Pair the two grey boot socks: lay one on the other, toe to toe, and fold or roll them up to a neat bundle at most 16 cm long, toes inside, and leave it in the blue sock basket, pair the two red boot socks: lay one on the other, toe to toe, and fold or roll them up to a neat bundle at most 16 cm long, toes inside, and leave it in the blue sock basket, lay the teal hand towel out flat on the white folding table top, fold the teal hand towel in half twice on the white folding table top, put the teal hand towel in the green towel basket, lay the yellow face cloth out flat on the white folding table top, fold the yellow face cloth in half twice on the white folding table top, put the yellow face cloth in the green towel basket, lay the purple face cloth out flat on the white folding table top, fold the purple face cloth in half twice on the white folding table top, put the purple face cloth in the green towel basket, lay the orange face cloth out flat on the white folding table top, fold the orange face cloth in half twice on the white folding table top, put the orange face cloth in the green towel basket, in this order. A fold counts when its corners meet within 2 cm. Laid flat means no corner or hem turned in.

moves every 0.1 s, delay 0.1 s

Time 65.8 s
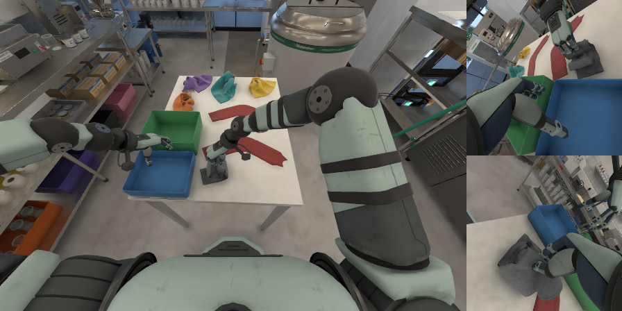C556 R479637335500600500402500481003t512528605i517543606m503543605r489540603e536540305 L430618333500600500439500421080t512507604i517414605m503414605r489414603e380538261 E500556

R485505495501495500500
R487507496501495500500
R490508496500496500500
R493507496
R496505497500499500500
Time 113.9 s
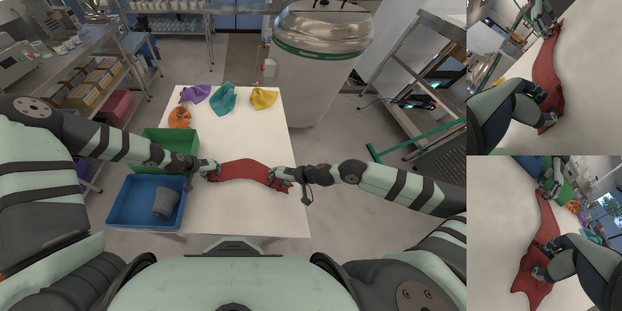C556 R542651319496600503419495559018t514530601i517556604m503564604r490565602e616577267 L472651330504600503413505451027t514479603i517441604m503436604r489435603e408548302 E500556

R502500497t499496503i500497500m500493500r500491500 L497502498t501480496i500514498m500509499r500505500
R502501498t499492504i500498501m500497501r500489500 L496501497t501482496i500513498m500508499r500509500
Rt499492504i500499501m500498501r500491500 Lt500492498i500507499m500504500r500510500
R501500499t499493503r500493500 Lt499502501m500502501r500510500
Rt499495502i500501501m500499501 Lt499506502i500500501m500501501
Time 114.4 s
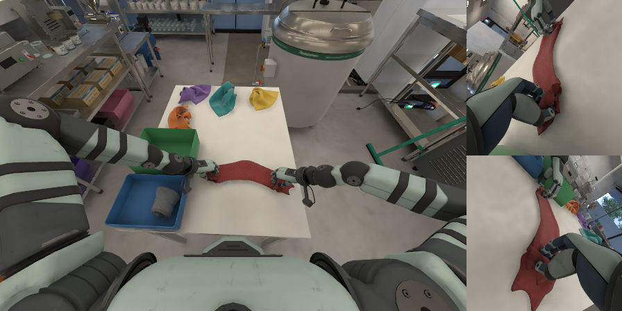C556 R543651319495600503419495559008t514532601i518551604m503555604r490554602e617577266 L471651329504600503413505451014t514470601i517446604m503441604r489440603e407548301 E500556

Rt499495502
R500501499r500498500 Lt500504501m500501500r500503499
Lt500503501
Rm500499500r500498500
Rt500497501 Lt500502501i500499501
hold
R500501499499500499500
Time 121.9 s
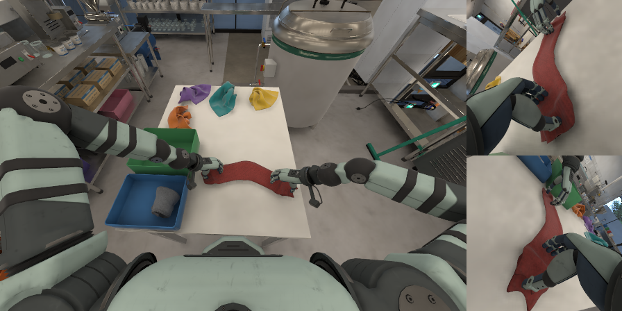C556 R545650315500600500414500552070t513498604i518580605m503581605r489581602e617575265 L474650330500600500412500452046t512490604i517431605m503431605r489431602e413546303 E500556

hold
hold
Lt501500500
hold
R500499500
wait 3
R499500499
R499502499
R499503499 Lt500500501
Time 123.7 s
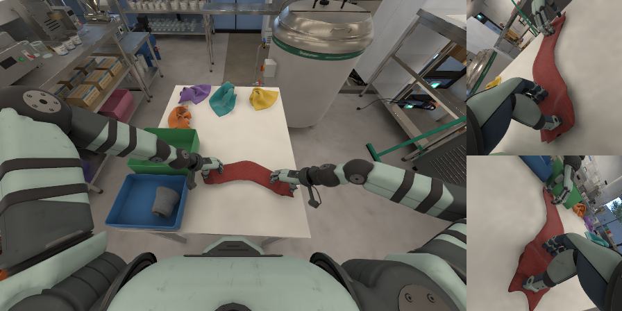C556 R545651316499600501414499552070t513498604i518580605m504581605r489581602e617576265 L474650331500600500412500452046t513490605i517431605m503431605r489431602e413546303 E500556

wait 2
R500503499t500504500i500496500m500496500r500496500 Lm500500501
R499503499t500505500i500494500m500495500r500495500 Lm500500501
R498502500t500505500m500495500r500495500
R498502500t500505500i500494500m500494500r500495500
R498503499t500505500i500494500r500495500
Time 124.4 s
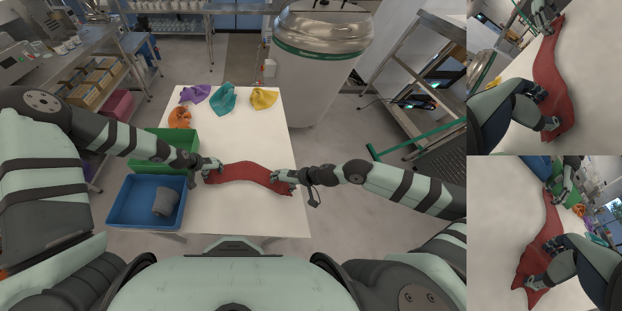C556 R545651316499600501414499552063t513502604i517577605m504577605r489577602e617576266 L474650331500600500412500452046t513490604i517431605m503431605r489431602e413546303 E500556

R498503499t500505500i500494500m500495501r500495500
R499503499t500505500i500494500m500495501r500495500
R499503499t500505500i500494500m500495501r500495500
R499503499t500505500i500494500m500495500r500495500
R499503499t500505500i500494500m500495500r500495500
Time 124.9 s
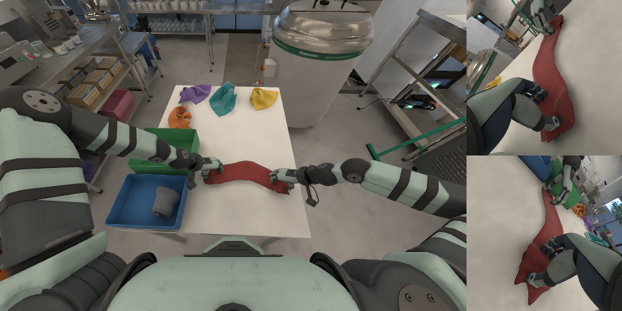C556 R544651317499600501414499552050t513508604i518571605m504572605r489570602e617576267 L474650331500600500412500452046t513490604i517431605m503431605r489431602e413546303 E500556

R499503499499499498500t500505500m500495500r500495500
R498503499i500495500r500495500
Rt500504500i500495500m500496500r500495500
R499503498t500504500m500496500r500495500 Lt500500501
R498503498t500504500i500495500m500496501r500495500
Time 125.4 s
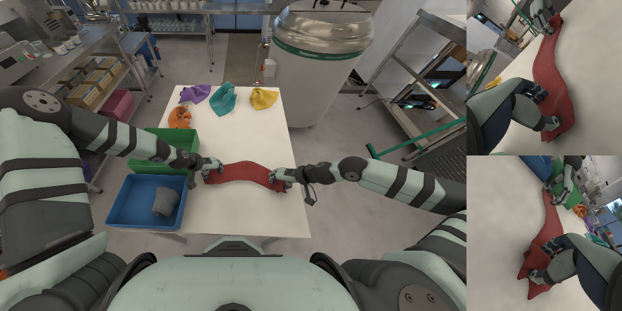C556 R543651318500600501414499551039t513514604i517565605m504566605r489562602e616576269 L474650331500600500412500452046t513490604i517431605m503431605r489431602e413546303 E500556

R498503499t500504500m500496501r500495500
R498503499t500504500i500496500m500496501r500495500 Lm500501500
Rt500504500i500496500m500496500r500495500
R499503499t500504500i500496500m500495500r500495500
R498503499t500504500i500496500r500495500 Lt500501499
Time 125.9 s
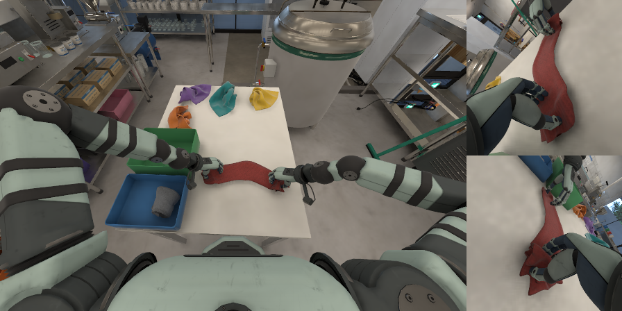C556 R542651318500600501414499551028t513519605i517561605m503560605r489555602e615576270 L474650331500600500412500452046t513490605i517431605m503431605r489431602e413546303 E500556

Rt500505500i500496500m500496500r500495500
R499503499i500496501m500496501r500494500
R499503499498500499500t499505500m500496501r500494500
R498503499t499505500i500496500m500496500r500494500
R499504499499500499500t500505500i500494500m500495500r500494500
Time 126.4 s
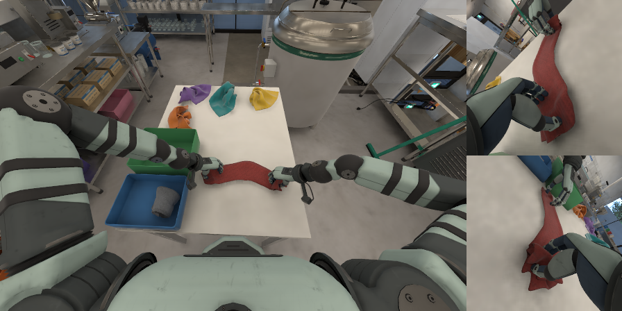C556 R541651319500600500414500551017t513525605i517555606m503555605r489547603e615575272 L474650331500600500412500452047t513490604i517431605m503432605r489431602e413546303 E500556

R499504499t500506500i500494500m500495500r500494499
R499503498t500506500i500494500m500495500r500494499 Lt500499500
R499503498t500507499i500493499m500495500 Lm500499500
R499503498t500509499i500493499m500495500
Rt500504499i500495500m500494500
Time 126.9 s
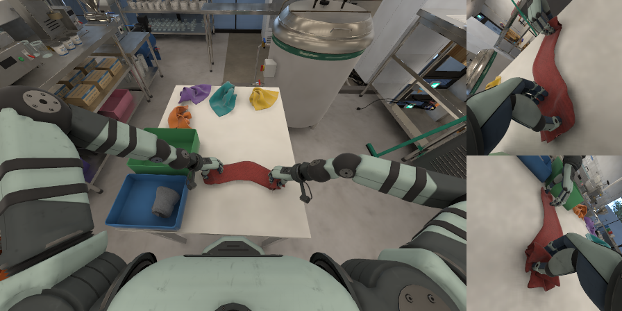C556 R540651319500600500414500551008t513528606i517549606m503549606r489540602e614575273 L474650331500600500412500452046t513490604i517431605m503432605r489431602e413546303 E500556

Ri500498499m500496499
Rt501521493i500489496m500494497r501500500 Lt500500501
R501504498t504535484i499482491m501491495 Lm500501500
Rt506544476i498476488m501488494
hold
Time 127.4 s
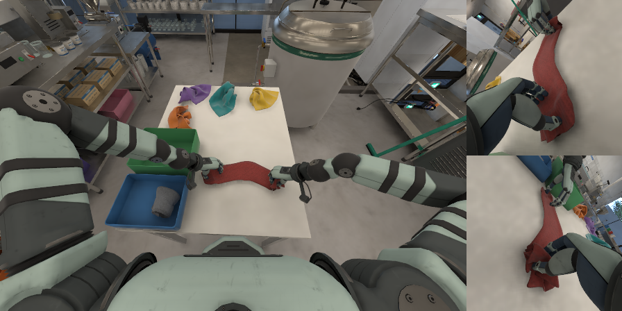C556 R539651319500600500414500551005t513530606i518547606m503547605r489540603e614575273 L474650331500600500412500452047t513490605i517431605m503431605r489431602e413546303 E500556

hold
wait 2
R500501499 Lt500500499
R499497499 L500498500
R497490499500499499500 L500496500500499500500
R496483500500498500500r500498499 L500493499
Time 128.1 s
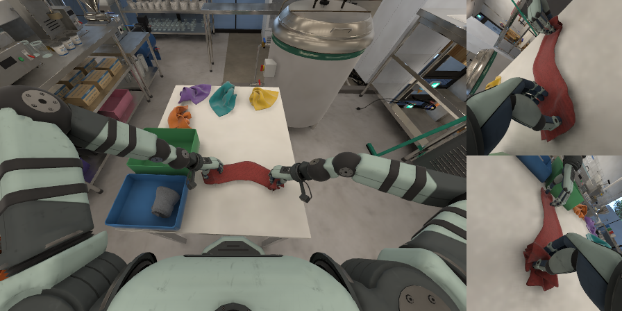C556 R539650319501600499414501551003t513532606i518548606m502547606r490541603e614575273 L474650331500600500413500452046t513490604i517431605m503432605r489431602e413545303 E500556

R493479500500497500500 L499490499
R491477501500496500500 L499486499501500500500
R487476503499495500500 L499482499
R485477504499494500500 L498479499
R482479504500493499500 L497476500e495485488
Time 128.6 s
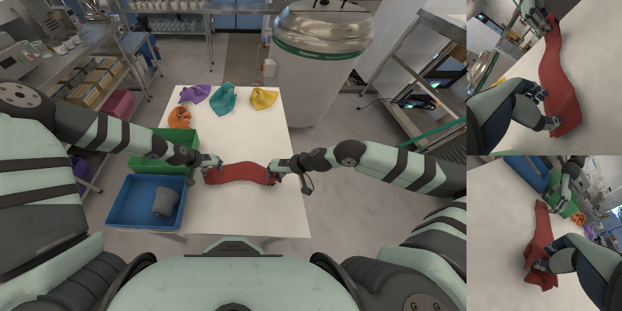C556 R535639321500600499411501545003t513532606i518548606m502547606r489540602e612570276 L474643331500600501413500451046t513490604i517431605m503432605r489431602e412541300 E500556

R480482505500493499500 L497474499e494484486
R479484505500493500500 L497472499e495483485
R480488505500493500500 L496473499e495484485
R481490505501493500500 L495473499e495485484
R480492506500492500500 L493472500e494485482
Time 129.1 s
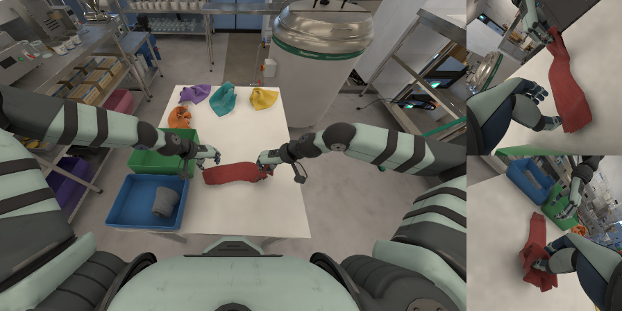C556 R525631324501600499406501533003t514532606i518548606m502547606r489540602e606564285 L472629331500600501413500451046t513490604i517431605m503432605r489431602e409532292 E500556

R479494506500492500500 L491473500e493487482
R479495505500492500500 L490475500e492489483
R479497503500492500500t504540476 L488480499e492492485
R478500503501492500500 L486483499e490495485
R477504501501492500500m502488494 L482487497e487498485
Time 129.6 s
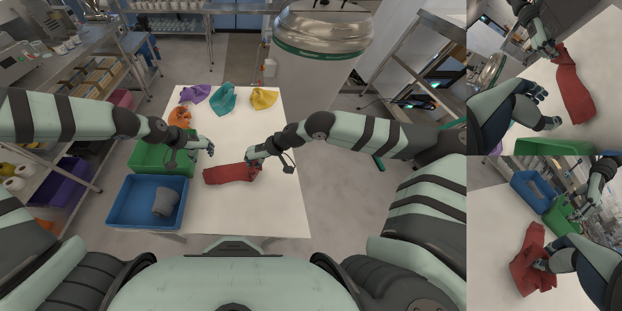C556 R514628327501600499402501519003t515532606i518548606m502546606r489539602e597562294 L467617331500600501413501451046t513490604i517431605m503432605r489431602e405525282 E500556

R476506500500491500500 L477489497500500501500e485500483
R476509500500492500500 L473491496
R477512499500492500500 L472492495
R479513498500493500500 L474495495
R481513497501493501500 L476498495
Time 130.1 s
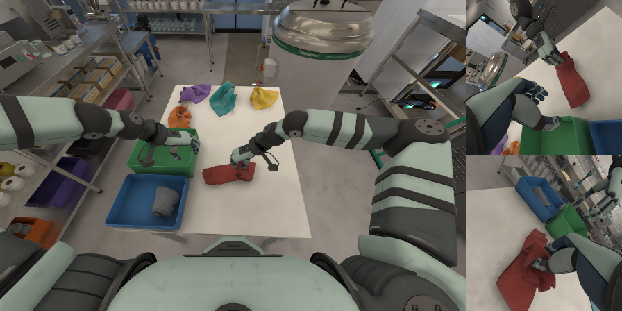C556 R502633327502600499400502504003t516532606i518548607m504546606r490539602e586563302 L455611329500600501413500451046t513490604i517431605m503432605r489431602e397524272 E500556

R483516498501494501500e484512510 L477499496
R485519498500494500500e483515510 L478499496
R487520498500495500500 L480499496
R490518497500496500500 L483499496
R494513498501497500500 L489499497
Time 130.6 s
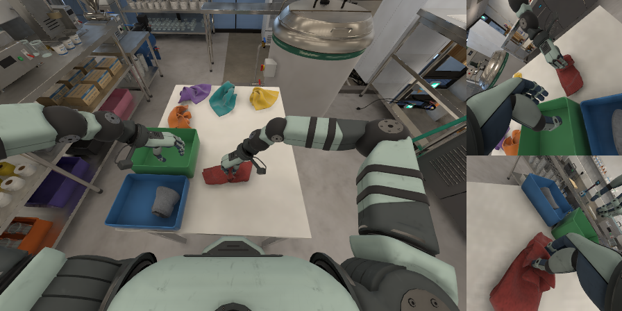C556 R493642327501600500400501493003t516532606i518548607m504546606r490539602e577568307 L443611328500600501413500451046t513490604i517431605m503432605r489431602e390526265 E500556

R497508498 L494499498
hold
L500500499
R501500499
hold
hold
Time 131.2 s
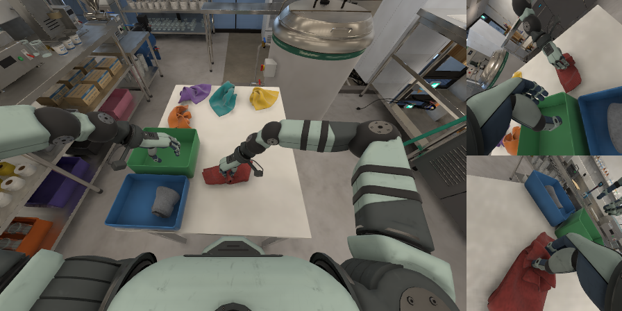C556 R492645327501600500400501491003t516532606i518548607m504546605r490539602e575570309 L440611327500600501413500451046t513490604i517431605m503432605r489431602e389527263 E500556

hold
hold
R502499499 L502498498
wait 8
R499500499t501535481i498479490m500492495r499503501
R497500499t498512494i499496497m499505499r499513502
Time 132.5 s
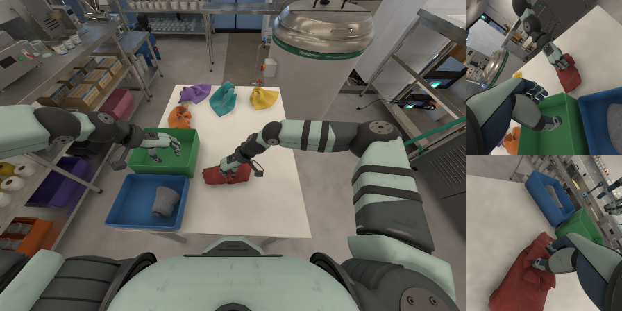C556 R492645327501600500400501491003t516532606i518548607m504546605r490539602e575570309 L440611327499600501413500451046t513490604i517431605m503432605r489431602e389527263 E500556

R496499498499499501500t497486499i500514499m499518500r499522502
R495499498t497478499i500515499m499515500r500525500
R495499499t497475499i500519499m500517500
R496499499t499485499i500511499m500509499r501510498
R496499499t500495500i500505500m500505500
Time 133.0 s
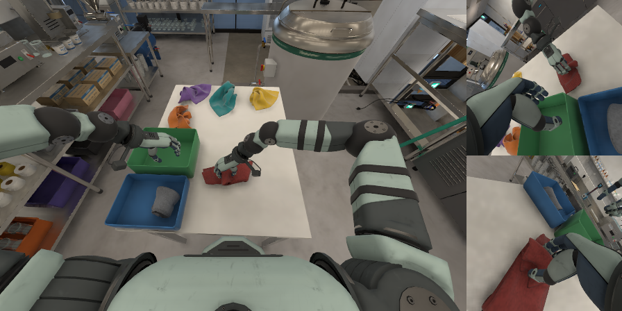C556 R489645326500600499400500490041t513512604i518566605m503565605r489566603e573571309 L440611327500600501413500451046t513490604i517431605m503432605r489431602e389527263 E500556

R497499499t500501500
R498499499i500499500
hold
hold
hold
R497499499
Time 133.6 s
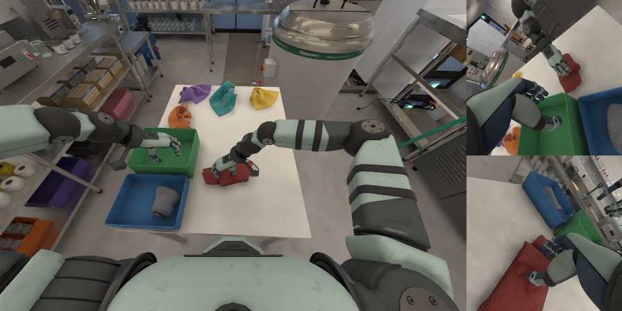C556 R488645326500600499400500491044t513511604i518567605m503568605r489568602e572571310 L440611327500600501413500451046t513490604i517431605m503432605r489431602e389527263 E500556

R492499499
R487497498501500501500
R485493498501501501500
R489483498
R496474499500501500500
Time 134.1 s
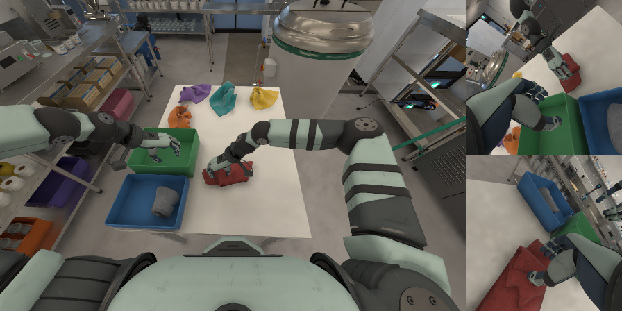C556 R482643326500600500400500491044t513511604i518567605m503568605r489568602e568570311 L441611327500600500413500451046t513490604i517431605m503432605r489431602e389527263 E500556

R501475498500502500500e503488498 L501499499
R503480499500503500500e505492498
R507490500500505500500e509499498
R511496501500506500500e512500497
R519500501500506500500 L501500499
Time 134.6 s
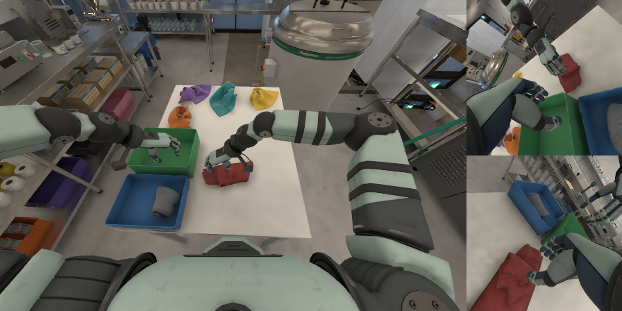C556 R483634326500600500400500497044t513511604i518568605m503568605r489569602e570566310 L441611327500600501413500451046t513490604i517431605m503432605r489431602e389527263 E500556

R525500503500506500500
R532500504500507500500
R536501504500507500500
R536501504500506500500
R533502504500505500500
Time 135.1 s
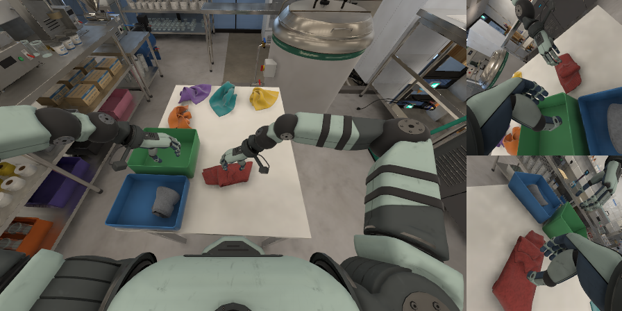C556 R498635328500600500400500509044t513511604i518568605m503568605r489569602e582565305 L440611327500600501413500451046t513490604i517431605m503432605r489431602e389527263 E500556

R525502503500503500500e520506489
R515501501500502500500e513505493
R507500500
hold
R501499499
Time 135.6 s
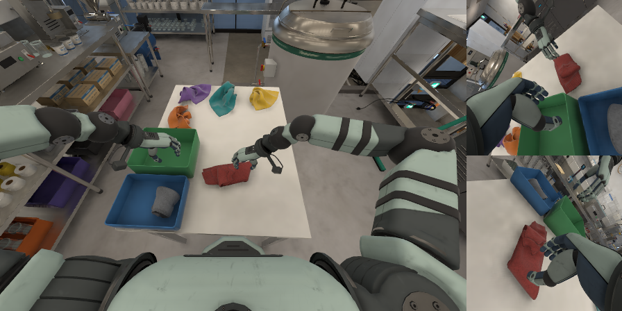C556 R507635330500600500401500514044t513511604i518568605m503568605r489569602e591566300 L440611327499600500413500451046t513490604i517431605m503432605r489431602e389527263 E500556

hold
R501500499
R500502499
R500506500
R501511500
R501514500
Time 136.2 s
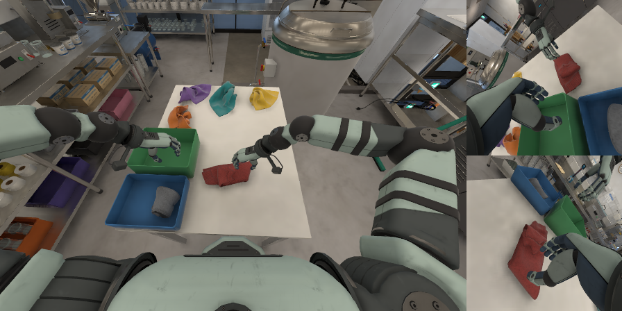C556 R508636330500600500401500514044t513511604i518568605m503568605r489569602e591567300 L440611327499600501413500451046t513490604i517431605m503432605r489431602e389527263 E500556

R500516500500501500500
R500518500
R501518500
R501516500
R501512500
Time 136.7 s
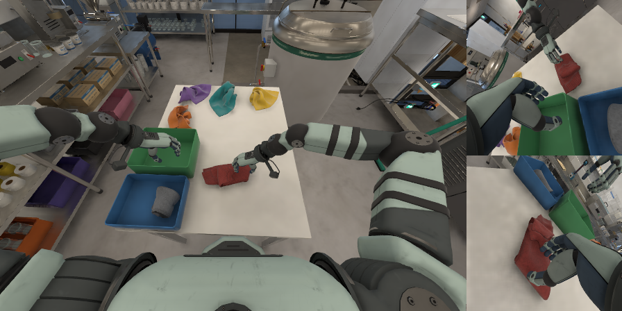C556 R508645330500600500401500515044t513511604i518567605m503568605r489569602e590571301 L440611327499600501413500451046t513490604i517431605m503432605r489431602e389527263 E500556

R501508500500501500500
hold
hold
R500500499
Rm500499500
hold
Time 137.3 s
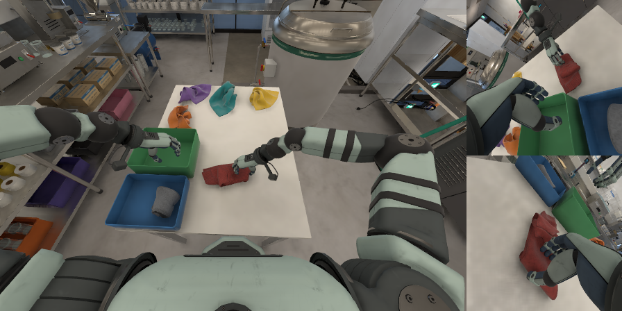C556 R508649331500600500401500515044t513511604i518567605m503568605r489569602e589573301 L440611327499600501413500451046t513490604i517431605m503432605r489431602e389527263 E500556

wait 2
R501501499
R501502499
hold
R501502499i500500501
hold
R501502499
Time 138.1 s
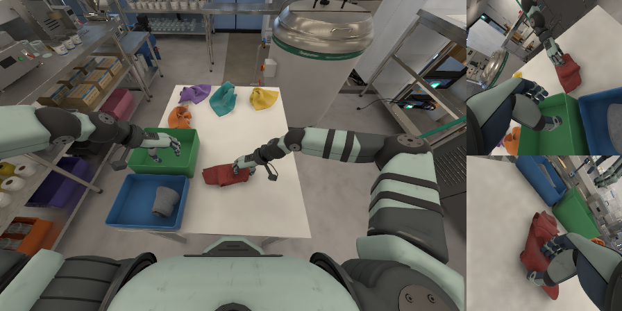C556 R508650331500600500401500515044t513511604i518567605m503567605r489569602e589574301 L440611327499600501413500451046t513490604i517431605m503432605r489431602e389527263 E500556

Ri500501500
R501503499
hold
Rm500501500
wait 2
R500502499t500503500i500496500m500497500r500496500
R499503500t500505500i500495499m500495500r500495500
R499503500r500495500
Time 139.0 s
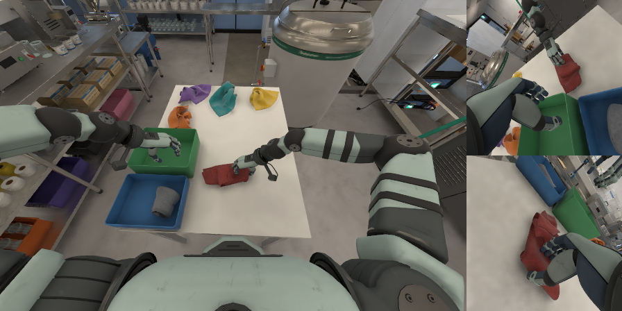C556 R508650331499600500401499515042t513512604i518566606m503566605r489567602e589574302 L440611327499600501413500451046t513490604i517431605m503432605r489431602e389527263 E500556

R499502499t500504500i500495500m500496500r500495500
R500502499t500504500m500496500r500495500
R500503499i500496500m500496500r500495500
R499503499t500504500i500495500m500496501r500495500
R499503499t500504500i500495500m500496501r500495500
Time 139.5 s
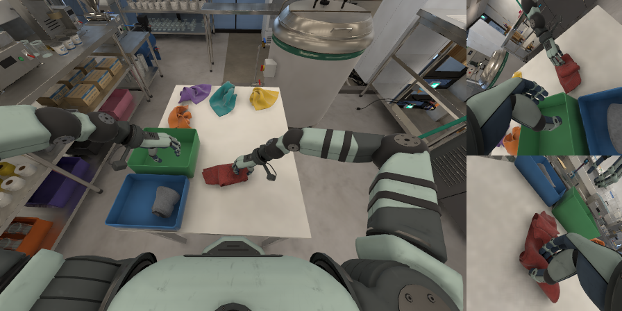C556 R507650331499600500401499515031t513517604i518561605m504561605r489559602e588574302 L440611327499600501413500451046t513490604i517431605m503432605r489431602e389527263 E500556

R500503499500500499500t500504500m500496500r500495500
R500503499t500504500i500495500m500495500r500495500
R500503499t500504500i500495500m500495500r500495500
R500503499t500504500i500495500r500495500
R500503499t500505500i500495500m500496500r500495500
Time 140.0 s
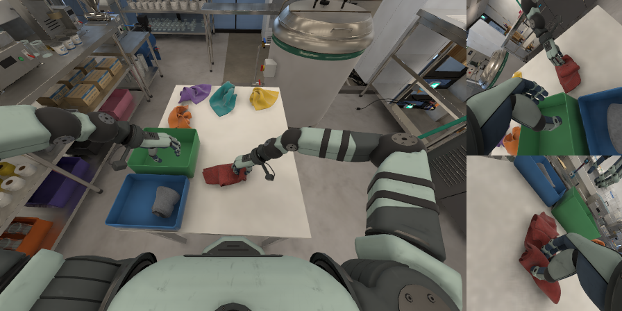C556 R505650331500600500401499515020t512522604i518555605m504555605r489552602e587574303 L440611327500600501413500451046t513490604i517431605m503432605r489431602e389527263 E500556

R500504499t500505500i500494500m500495500r500495500
R500503499t500506500i500494500r500495500
R500503499t501506499i500494499m500495500r500495500
R500504499t501507499i500493499m500495500r500494500
R500503499t501507499i500493499m500495500r500494500
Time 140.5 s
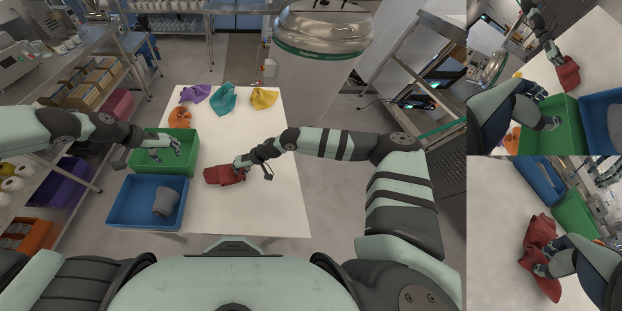C556 R504650332500600500401500515011t512526605i518549606m504549605r489545603e586574303 L440611327500600501413500451046t513490604i517431605m503432605r489431602e389527263 E500556

R500503499t501502500i499497500m500495500r500494499
Ri499500499m500495500
Rm500495500
Rm500494500
Rt500506499i500499500m500499500r501501500
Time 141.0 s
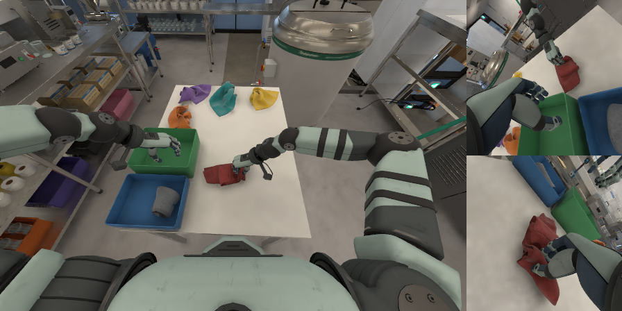C556 R504650332500600500401500515009t512525606i517547605m504544606r489539602e586574304 L440611327500600501413500451046t513490604i517431605m503432605r489431602e389527263 E500556

Rt502521493i500491497m500496497
Rt504534485i499484493m501492495r500501500
Rt506540478i498479489m501489493
hold
Ri499480490
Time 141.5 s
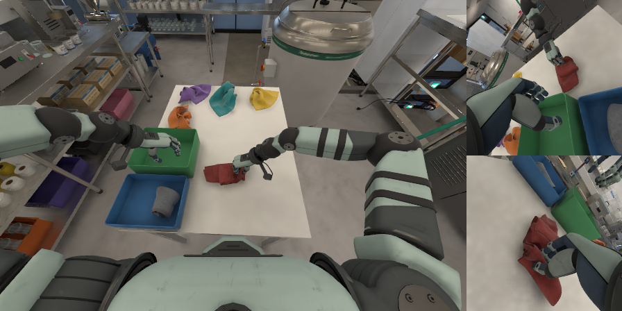C556 R504650332500600500401500515003t512528605i518546605m503543605r489541603e586574304 L440611327499600501413500451046t513490604i517431605m503432605r489431602e389527263 E500556

Rr501497499
hold
Rt506538478i499479489m503489494
hold
hold
hold
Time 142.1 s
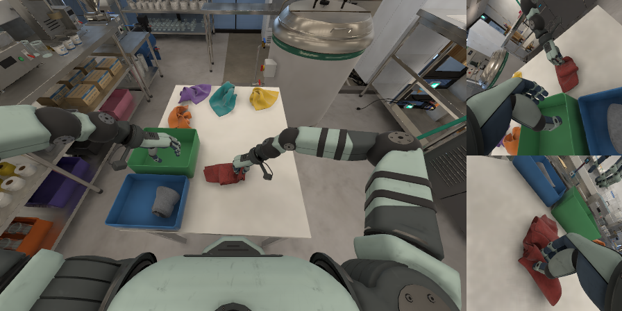C556 R504650332500600500401500515003t512529605i517546605m503543605r489541603e586574304 L440611327499600501413500451046t513490604i517431605m503432605r489431602e389527263 E500556

Rm501488494
R501501498
R501499498
R500496498
R498491498500499500500
R496486499500498500500
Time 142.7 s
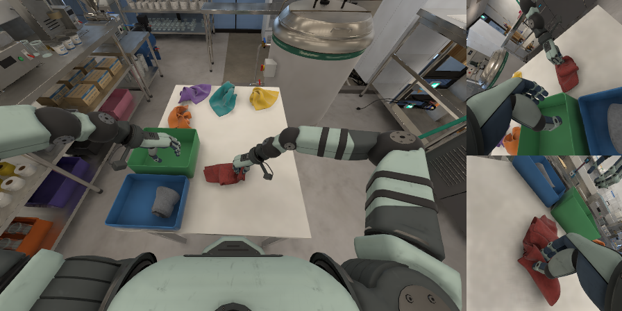C556 R504649331500600500401500515003t513528605i517545605m505543605r489541603e586573303 L440611327499600500413500451046t513490604i517431605m503432605r489431602e389527263 E500556

R495483499500498500500
R494483499500498500500
R492485498500496500500
R490487498500495500500
R487487498500494500500
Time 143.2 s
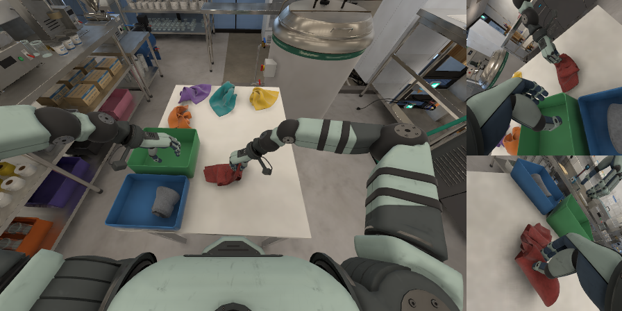C556 R500641331500600500400500510003t513528605i517545605m505543605r489541603e584568304 L440611327499600501413500451046t513490604i517431605m503432605r489431602e389527263 E500556

R485488497500494500500
R484490496500494500500
R483493497500494500500
R483497497500493500500
R483500496500493500500e483503507
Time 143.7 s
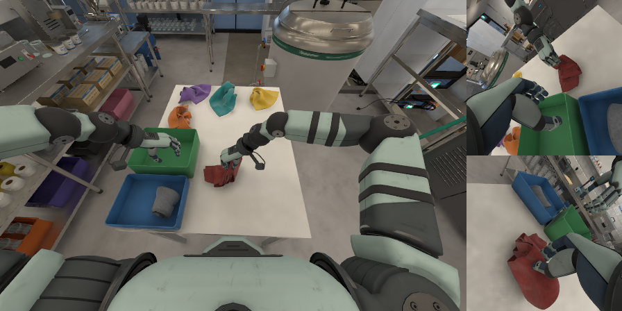C556 R492636330500600500400500499003t513528605i517545605m505543605r489541603e577565307 L440611327499600501413500451046t513490604i517431605m503432605r489431602e389527263 E500556

R483501495500493500500e484505507
R484502495500493500500
R483502495500493500500
R484505495500494500500
R485506496501495500500
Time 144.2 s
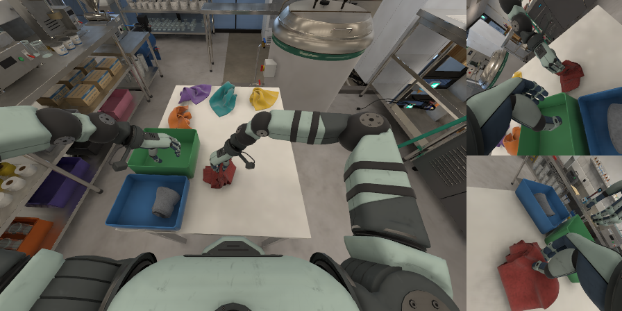C556 R483638328501600499401501486003t514529605i517545605m505543605r489541603e567566311 L440612327499600501413500451046t513490604i517431605m503432605r489431602e389527263 E500556

R488508496501495500500
R490508496500496500500
R492508496500497501500
R495505498500498501500
R498503499500499500500
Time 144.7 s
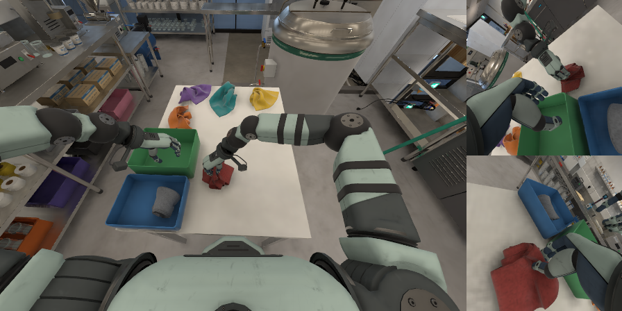C556 R477642327500600500402500478003t514529605i517545605m505543605r489541603e560568312 L441612327500600501413500451046t513490604i517431605m503432605r489431602e389527263 E500556

hold
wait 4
R501498498
R501496496500499500500
R501494494500498500500
R501493492501497501500
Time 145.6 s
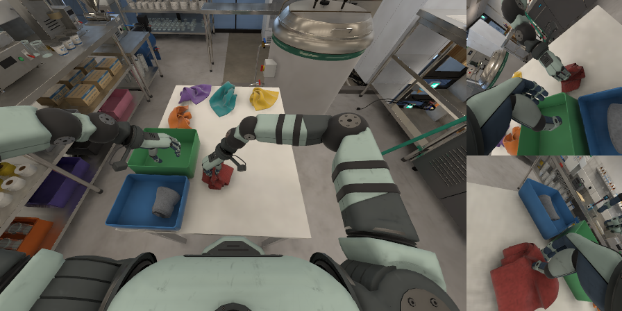C556 R476642326500600500403500477003t514529605i517545605m505543605r489541603e559568313 L441612327500600501413500451046t513490604i517431605m503432605r489431602e389527263 E500556

R500494491501497501500
R500497491500497500500
R499501490
R498503490500498500500
R498503493500498500500
